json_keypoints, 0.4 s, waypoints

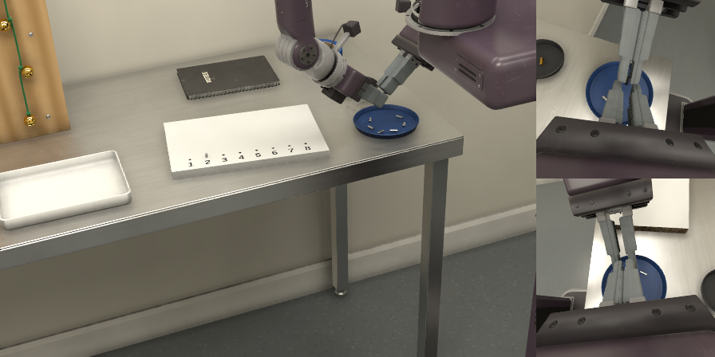R 400 119 90, -10 76 -64, 99 13 0, 4. L 395 143 72, 10 -76 -64, -99 -13 0, 14. Camera -1006 836 855, 81 -27 -52, -34 -94 -6
{"right": {"points": [411.8, 27.7, 167.2, 387.8, 117.3, 90.1, 411.7, 120.4, 90.1]}, "left": {"points": [383.1, 234.4, 149.0, 378.8, 141.1, 71.8, 412.2, 145.5, 71.9]}}

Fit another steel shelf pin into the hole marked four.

{"right": {"points": [411.7, 27.5, 167.2, 387.4, 117.1, 90.1, 412.1, 120.3, 90.1]}, "left": {"points": [383.2, 234.3, 149.1, 381.0, 141.2, 71.9, 410.5, 145.1, 72.0]}}
